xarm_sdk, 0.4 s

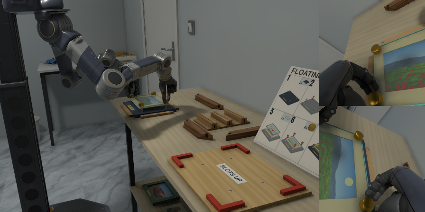R 551 -98 62, 0 -1 -100, 54 84 0, 26, tips 15 27 124, 24 67 126, 6 68 126, -10 42 63, -21 39 58. L 428 85 63, 0 0 -100, -92 -39 0, 25, tips 15 -27 124, 24 -67 125, 6 -67 126, -10 -41 62, -22 -40 58. Base. Camera 46 -1469 463, 31 91 -28, 94 -34 -5
right.set_servo_cartesian([551.4, -97.7, 61.8, -179.8, 0.2, 147.4])
right.set_gripper_position(230)
right.move_thumb(15.3, 26.6, 124.4)
right.move_index(23.5, 67.2, 125.7)
right.move_middle(5.5, 67.8, 125.7)
right.move_ring(-9.7, 41.5, 62.8)
right.move_little(-21.4, 38.8, 57.9)
left.set_servo_cartesian([428.2, 85.1, 62.7, -179.8, 0.1, -67.0])
left.set_gripper_position(222)
left.move_thumb(15.3, -26.9, 124.1)
left.move_index(24.1, -66.7, 125.0)
left.move_middle(6.3, -67.3, 125.6)
left.move_ring(-9.8, -41.2, 62.2)
left.move_little(-21.8, -39.8, 57.6)
base.move(0.0, 0.0, 0.0)

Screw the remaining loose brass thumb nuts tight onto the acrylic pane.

right.set_servo_cartesian([551.9, -97.6, 60.0, -179.7, 0.1, 145.3])
right.set_gripper_position(134)
right.move_thumb(15.3, 31.6, 124.4)
right.move_index(23.5, 61.2, 125.7)
right.move_middle(6.5, 61.8, 125.7)
right.move_ring(-9.7, 40.5, 65.8)
right.move_little(-21.4, 38.8, 59.9)
left.set_servo_cartesian([428.8, 85.6, 61.8, -180.0, 0.2, -69.1])
left.set_gripper_position(146)
left.move_thumb(15.3, -30.9, 124.1)
left.move_index(24.1, -62.7, 125.0)
left.move_middle(6.3, -61.3, 124.6)
left.move_ring(-9.8, -40.2, 66.2)
left.move_little(-20.9, -38.8, 59.6)
base.move(0.0, 0.1, 0.0)
